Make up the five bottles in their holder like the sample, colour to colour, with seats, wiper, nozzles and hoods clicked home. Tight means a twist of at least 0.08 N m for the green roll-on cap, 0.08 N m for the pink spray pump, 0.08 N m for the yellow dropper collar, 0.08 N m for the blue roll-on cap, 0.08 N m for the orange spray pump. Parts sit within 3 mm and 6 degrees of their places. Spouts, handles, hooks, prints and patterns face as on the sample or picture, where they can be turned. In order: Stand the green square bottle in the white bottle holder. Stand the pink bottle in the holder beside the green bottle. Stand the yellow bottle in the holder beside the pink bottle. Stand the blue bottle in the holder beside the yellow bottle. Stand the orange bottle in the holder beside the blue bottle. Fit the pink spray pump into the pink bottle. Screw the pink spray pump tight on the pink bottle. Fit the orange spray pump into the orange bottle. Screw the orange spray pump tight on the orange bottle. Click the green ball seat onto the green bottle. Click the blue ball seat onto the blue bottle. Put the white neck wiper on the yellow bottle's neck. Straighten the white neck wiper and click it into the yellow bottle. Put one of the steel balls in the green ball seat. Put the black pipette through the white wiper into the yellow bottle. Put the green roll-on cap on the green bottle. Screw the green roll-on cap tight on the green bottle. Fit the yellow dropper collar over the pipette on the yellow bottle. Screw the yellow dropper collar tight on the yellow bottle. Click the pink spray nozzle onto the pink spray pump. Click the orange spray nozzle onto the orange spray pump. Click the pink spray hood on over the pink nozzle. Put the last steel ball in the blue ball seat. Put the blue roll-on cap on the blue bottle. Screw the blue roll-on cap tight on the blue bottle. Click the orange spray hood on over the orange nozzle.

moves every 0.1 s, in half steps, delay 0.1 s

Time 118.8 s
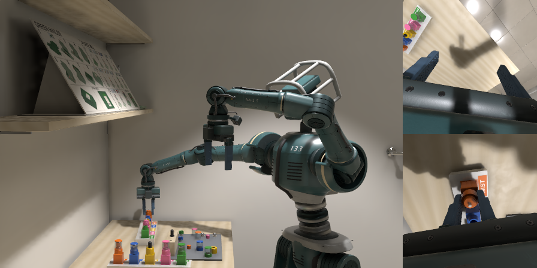C504 R438636807500600499600500506028e506561786 L515550610500600500547500412110e587506590

R500500500501600503500e497492501
R500500500502600501500
R498500499502602501500
R499500502501602503500
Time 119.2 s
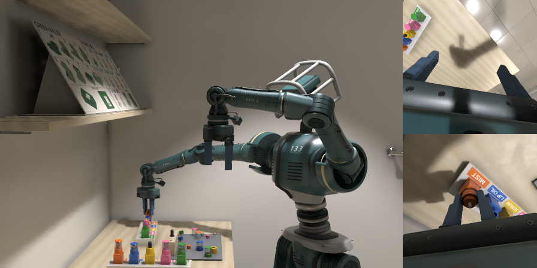C504 R438637807500600500577500436028e506560786 L515550610500600500547500412110e587506590

R499500502501602503500
R499500502501594503500
R499500502502558501500
hold
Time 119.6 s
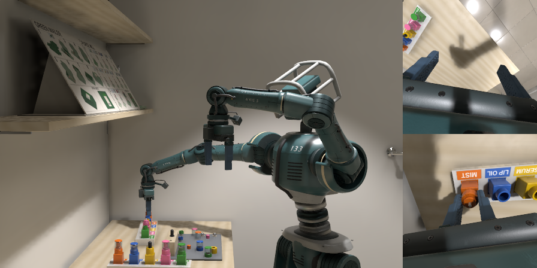C504 R438637807500600500512500401028e506560786 L515550610500600500547500412110e587506590

hold
hold
R499500502502500501510
R499500502502502501508
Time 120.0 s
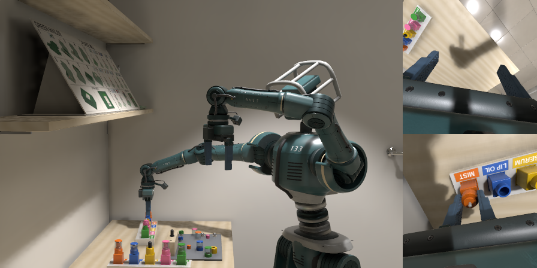C504 R438637807500600500504500400028e506560786 L515550610500600500547500412110e587506590

hold
hold
R499500497498474499500
R501500498499430497500
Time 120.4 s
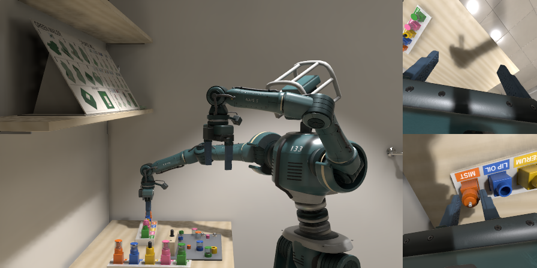C504 R437637808500600500505500400036e506559786 L515550610500600500547500412110e587506590

R500500500501400498500
R500500500498392499500
R500500500499388497500
R500500500501388498500
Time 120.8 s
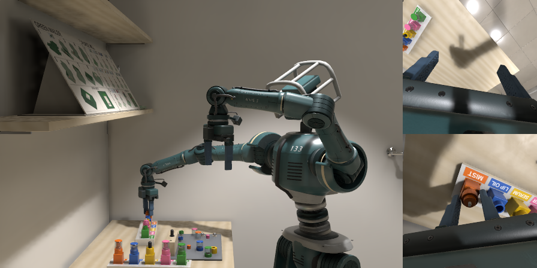C504 R438637807500600500570500429036e506560786 L515550610500600500547500412110e587506590

R501500498499390497500
R500500500499390497500
R500502500498390499500
R500502500498390499500e500496500
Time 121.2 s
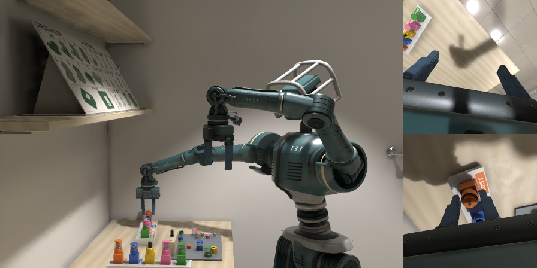C504 R437637807500600500600500504036e506561786 L515550610500600500547500412110e587506590

R499500502501390498500
R498498499501390498500
R500500500499390497500
R500500500499388497500
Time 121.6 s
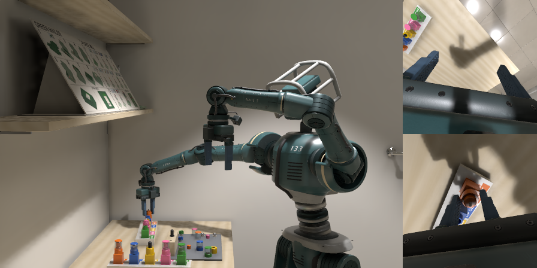C504 R437637807500600500565500576036e506560786 L515550610500600500547500412110e587506590

R500500500498388499500
R500500500498390499500
R500500500499390497500
R500500500501390498500
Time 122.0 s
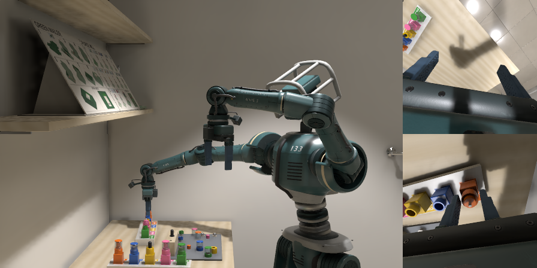C504 R437637807500600500487500599036e507561787 L515550610500600500547500412110e587506590

R500500500500390500500
R500500500498390499500
R500500500499390497500
R500500500499390497500
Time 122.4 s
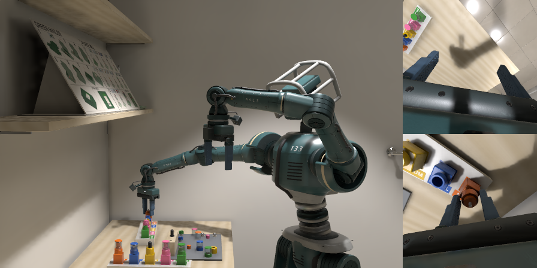C504 R438637807500600500418500557036e507561787 L515550610500600500547500412110e587506590

R500500500499414497500
R500500500500460500500
R500500500500490500500
hold
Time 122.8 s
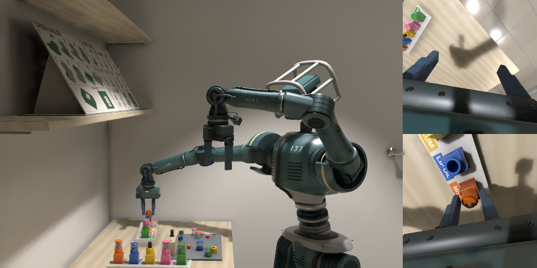C504 R437637807500600500401500511036e507562787 L515550610500600500547500412110e587506590

R500502500500500500488
hold
hold
hold
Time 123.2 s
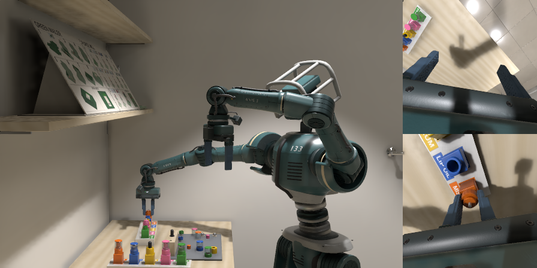C504 R437637807500600500401500511028e507562787 L515550610500600500547500412110e587506590

R500500500500524500500
R500500500502566501495
R500500500502596501500e499494497
R500500500501606503500
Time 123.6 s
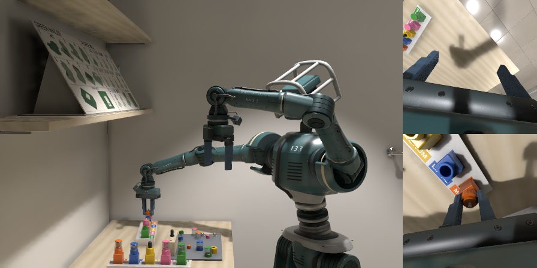C504 R437637807500600500409500542028e507562787 L515550610500600500547500412110e587506590

R499500502501608503500
R499500502501606503500
R499500502501606503500
R499500502501606503500
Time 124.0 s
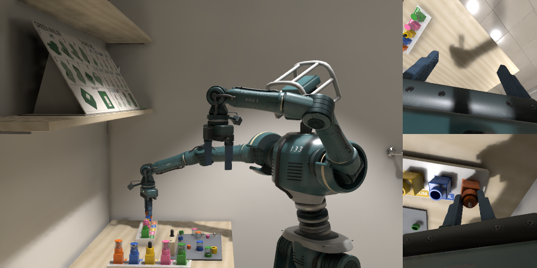C504 R438637807500600500467500594028e507561787 L515550610500600500547500412110e587506590

R499500502501606503500
R499500502502608501500
R499500502502606501500e496494494
R499500502504606501500
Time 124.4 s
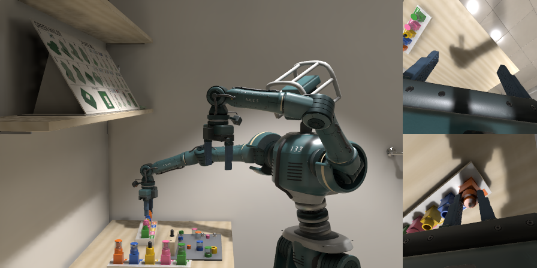C504 R438637807500600499545501589028e507561787 L515550610500600500547500412110e587506590

R499500502504606501500
R500500500502606501500
R500500500501608503500
R500500500501606503500
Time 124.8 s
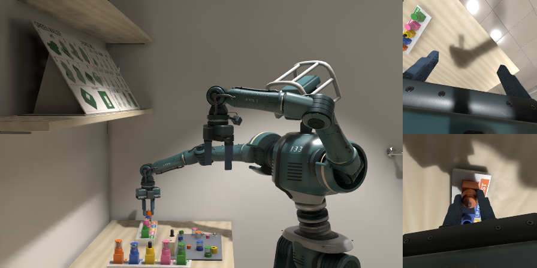C504 R437637807500600500595500530028e506561786 L515550610500600500547500412110e587506590

R500500500501606503500
R500500500500608500500
R500500500499606502500
R500500500501606503500
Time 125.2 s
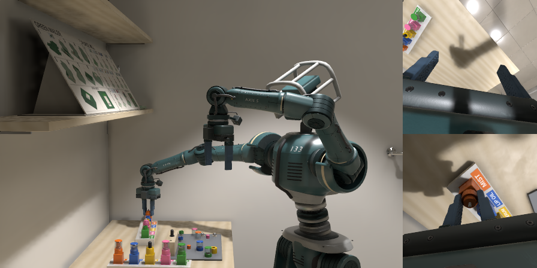C504 R438637807500600500588500452028e506561786 L515550610500600500547500412110e587506590

R500500500501598503500
R499500502502584501500
R497500501502566501500
R497500501501556503500
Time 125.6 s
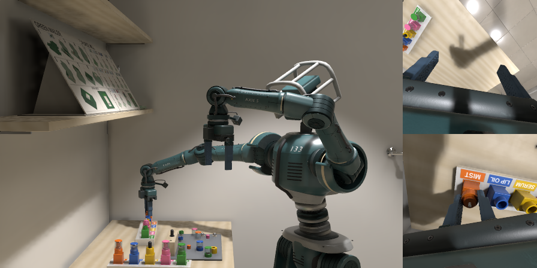C504 R438637807500600500539500408028e506560786 L515550610500600500547500412110e587506590

R499500502501548503500e498490499
R499500502500542500500
R497500501500532500500
R499500502502516501500
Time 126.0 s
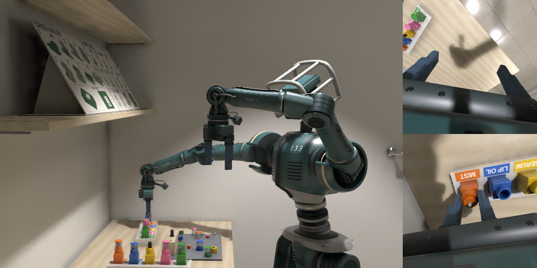C504 R438637807500600499508499400028e506560785 L515550610500600500547500412110e587506590

hold
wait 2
R500500500500502500510
hold
hold
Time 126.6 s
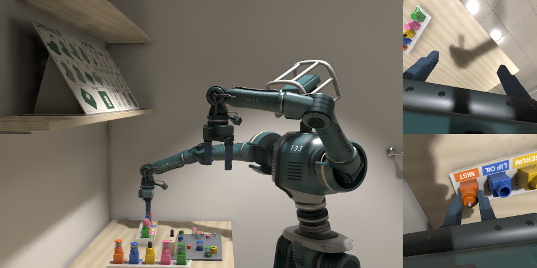C504 R437637807500600499503499400028e506559785 L515550610500600500547500412110e587506590

hold
hold
hold
hold
hold
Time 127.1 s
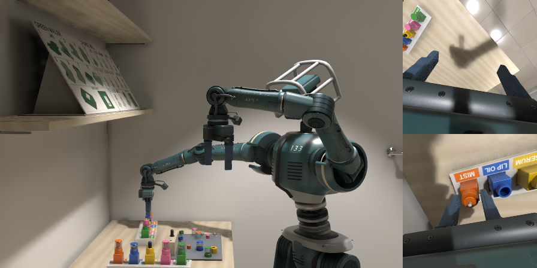C504 R438637807500600500503500400038e506559786 L515550610500600500547500412110e587506590

R500486500
R500460500
R507452498
R515466489500496500497
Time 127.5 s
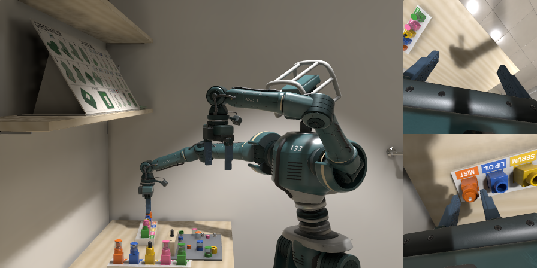C504 R438632807500600500503500400038e507557787 L515550610500600500547500412110e587506590

R520482482500492500500
R521486478500492500500e529480530 Le499500502
R523486479500492500500e521470519
R537494471499480497500e534476528
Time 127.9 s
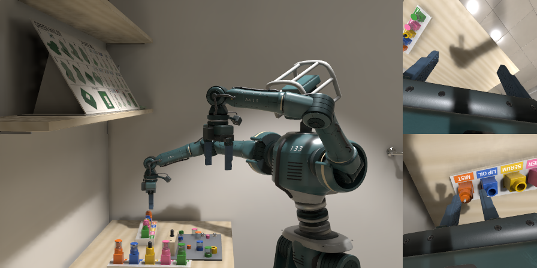C504 R442627803500600500508500400035e513552795 L515550610500600500547500412110e587506590

R557508455499460497500e559512552
R569518443498446499500
R567518442498442499500
R567520442500440500500e553536535
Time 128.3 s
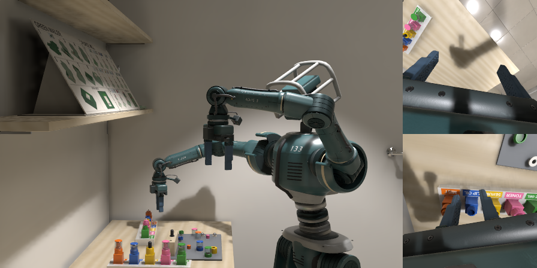C504 R454629794500600500539500408035e524553804 L515550610500600500547500412110e587506590

R566520444500442500500e546520526 Le500498500
R567524446499442497500e537506520
R567528446499442497500e530502516
R560530450498450499500e525502512
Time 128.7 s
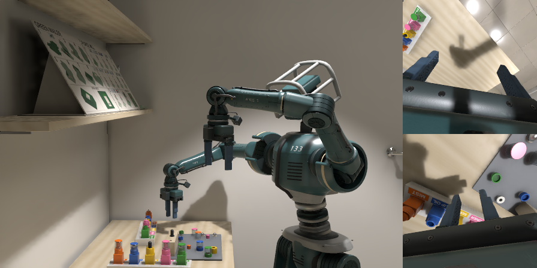C504 R469634782500600501575501433035e535558810 L515550610500600500547500412110e587506590

R550534457498464499500e512496507
R537536469498480499500
R522534482
R509524493500498500500
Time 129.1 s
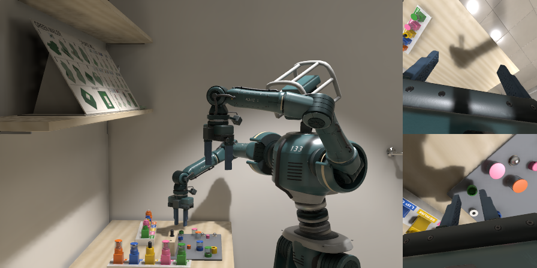C504 R479641774499600500588500452035e538558811 L515550610500600500547500412110e587506590

R503512499
R500502500
hold
hold
hold
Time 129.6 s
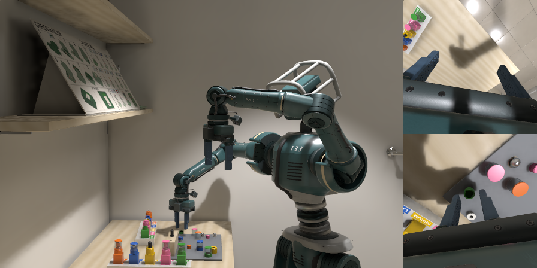C504 R479643773500600500588500453035e537557811 L515550610500600500547500412110e587506590

R497514501
R497526501
R498526499
R500518500
hold
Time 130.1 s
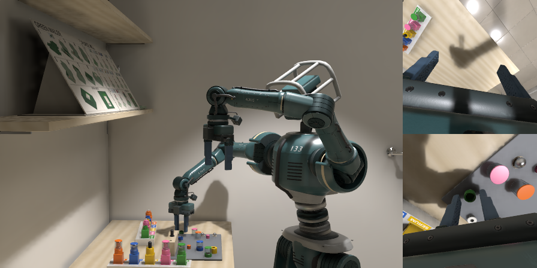C504 R479647773500600500588500453035e535557810 L515550610500600500547500412110e587506590

R500502500
hold
R500500500500500500465
hold
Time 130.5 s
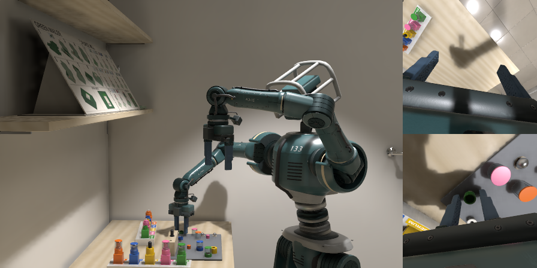C504 R479649773500600500588500453035e534557810 L515550610500600500547500412110e587506590

hold
hold
hold
hold
R498488499
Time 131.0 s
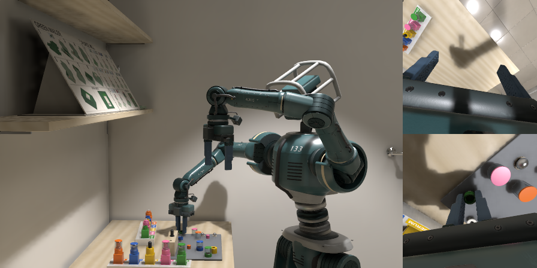C504 R479649773500600500588500453020e534557810 L515550610500600500547500412110e587506590

R496466499
R485444490
R469432480
R452436469
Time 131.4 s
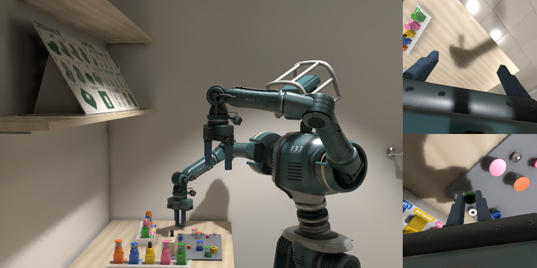C504 R477640772499600500588501453020e536557811 L515550610500600500547500412110e587506590

R436446461
R427460455
R422470451
R420476451
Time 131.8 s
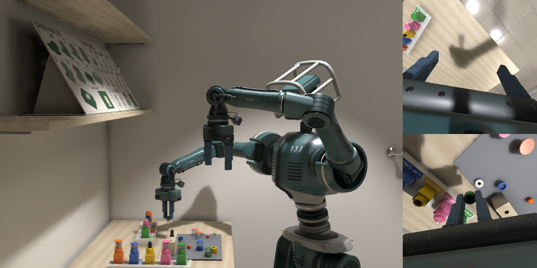C504 R463629763500600500588500453020e525555805 L515550610500600500547500412110e587506590

R422478451
R429484456
R438490461
R449498470
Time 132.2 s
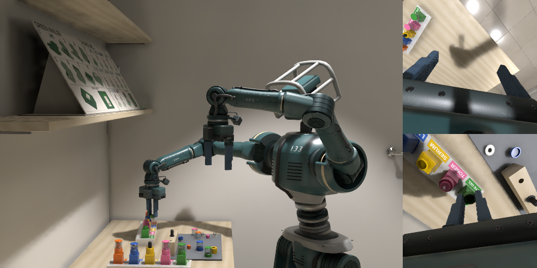C504 R447625753500600500588500453020e511552792 L515550610500600500547500412110e587506590

R468510482
R484514492
R494508498
hold
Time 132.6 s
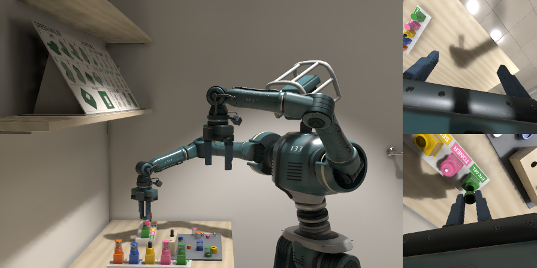C504 R441626749500600500588500453020e505552784 L515550610500600500547500412110e587506590

hold
R502504501494500504500
R504510501486500508500
R505512504484500509500
R501510503482500508500
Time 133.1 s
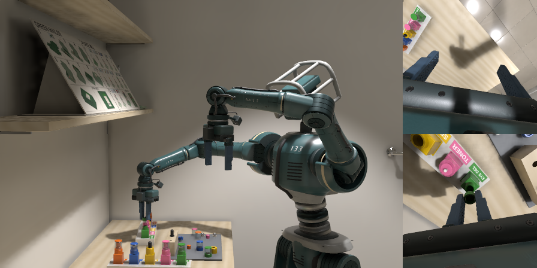C504 R441627749497600495588500453020e506553787 L515550610500600500547500412110e587506590

R502512501483500506500
R502512501485500507500
R502510501492500505500
R501506503
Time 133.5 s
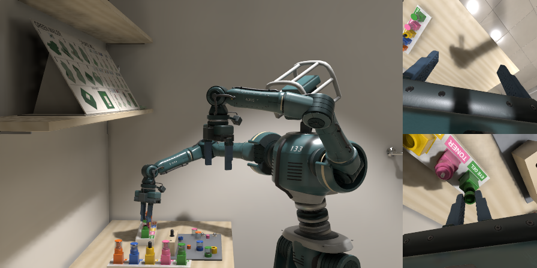C504 R441630750491598483588500453020e511555792 L515550610500600500547500412110e587506590

R501504503
R500504504
R502504505
R502502505503500499500
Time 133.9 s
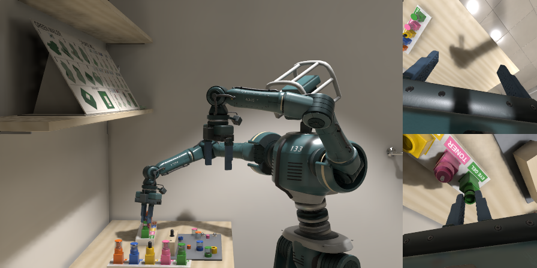C504 R442631750490598482588500453020e511555793 L515550610500600500547500412110e587506590

R501502503511500493500
R500504500519500490500
R499504497521500489500
R499504497521500489500e471490463
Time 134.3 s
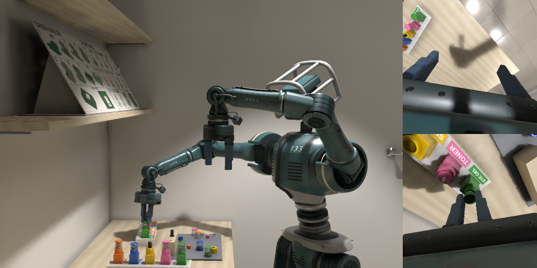C504 R442631751494599489588500453020e509555790 L515550610500600500547500412110e587506590

R497504497515500493500 Le497506497
R497506497508500497500
hold
hold
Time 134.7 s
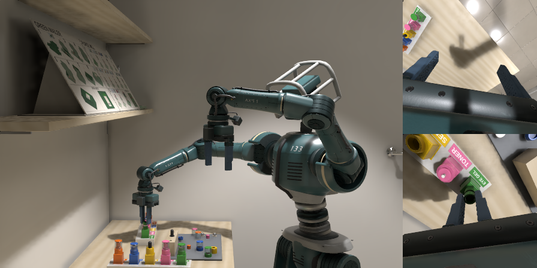C504 R441632750500600500588500453020e505554784 L515550610500600500547500412110e586507589

hold
hold
R500504500
R500510500
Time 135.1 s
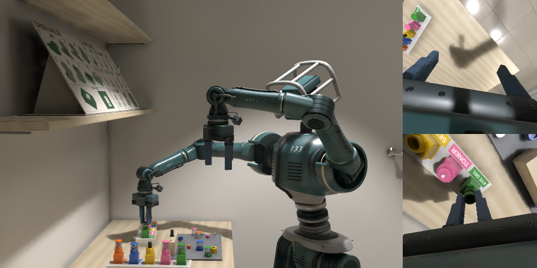C504 R441632750500600500588500453020e504554784 L515550610500600500547500412110e586507590

R500518500
R500522500
R502530501
R501538503
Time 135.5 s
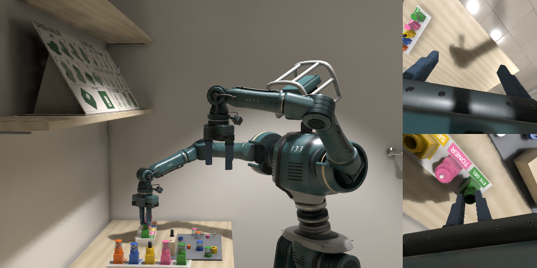C504 R441633750499600500588500452020e504555784 L515549610500600500547500412110e586507590

R501538503
hold
hold
R500530504
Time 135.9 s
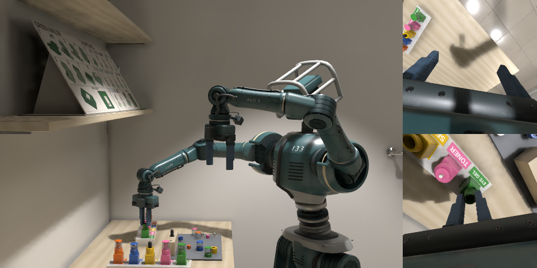C504 R441633749499600499588500452020e504555783 L516550610499600500547500412110e586507589

R500520504
R501512503
R501504503503500499511e498492499
R501502503
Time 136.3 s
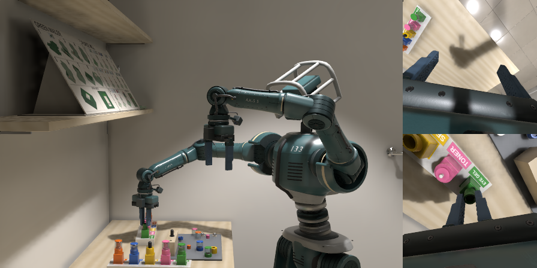C504 R441633749500600499588500453020e504555784 L515550610500600500547500412110e586507589

hold
hold
R500494500500500500505
R503470499
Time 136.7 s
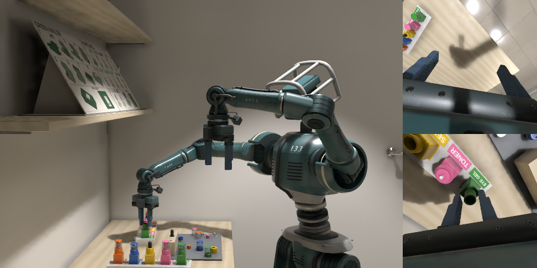C504 R441634750500600500588500452035e504554783 L515550610500600500547500412110e586507589

R511448500500498500500
R545464500500488500500
R582496499500478500500
R599516499498474499500
